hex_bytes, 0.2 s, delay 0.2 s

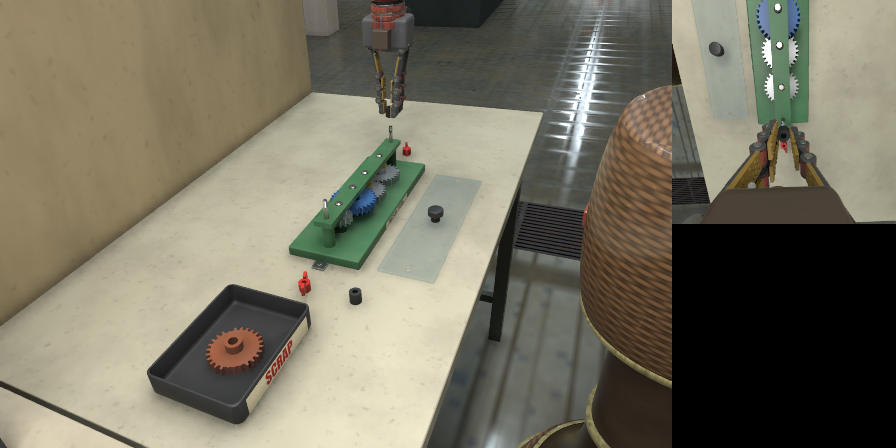R 81 411 1063, -1 100 1, -91 -1 43, 17. Base. Camera 571, -4 55 83, 100 8 0

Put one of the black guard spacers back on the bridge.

7FB800816800800800ED4800800800
